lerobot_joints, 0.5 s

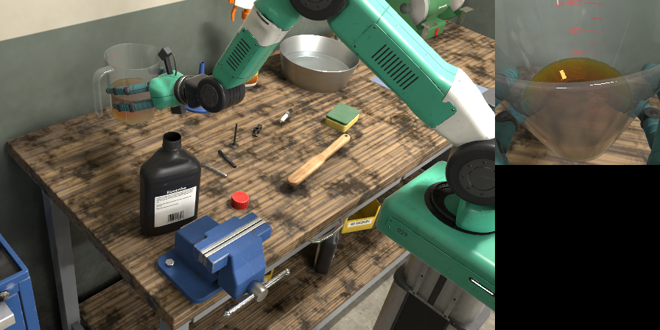R joints 70 52 103 13 -43 84, 275 -690 176, 17 -91 -37, -98 -18 0, 111, tips 18 -61 147, 18 66 148, -18 61 148, -18 -57 147. Torso joints 928. Camera 879 199 804, -60 -52 -61, -72 69 12
{"j1.pos": 69.5, "j2.pos": 52.1, "j3.pos": 102.8, "j4.pos": 13.4, "j5.pos": -43.4, "j6.pos": 84.0, "grip.pos": 88, "thumb_x.pos": 18.2, "thumb_y.pos": -60.7, "thumb_z.pos": 147.3, "index_x.pos": 18.4, "index_y.pos": 66.0, "index_z.pos": 147.7, "middle_x.pos": -18.4, "middle_y.pos": 60.8, "middle_z.pos": 147.6, "ring_x.pos": -18.4, "ring_y.pos": -56.8, "ring_z.pos": 147.0, "t1.pos": 927.5}

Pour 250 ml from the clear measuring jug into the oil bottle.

{"j1.pos": 53.2, "j2.pos": 48.4, "j3.pos": 95.8, "j4.pos": 68.5, "j5.pos": -49.1, "j6.pos": 54.9, "grip.pos": 76, "thumb_x.pos": 18.4, "thumb_y.pos": -28.1, "thumb_z.pos": 146.4, "index_x.pos": 18.4, "index_y.pos": 18.5, "index_z.pos": 148.8, "middle_x.pos": -18.4, "middle_y.pos": 11.5, "middle_z.pos": 143.5, "ring_x.pos": -18.4, "ring_y.pos": -7.3, "ring_z.pos": 140.0, "t1.pos": 927.7}
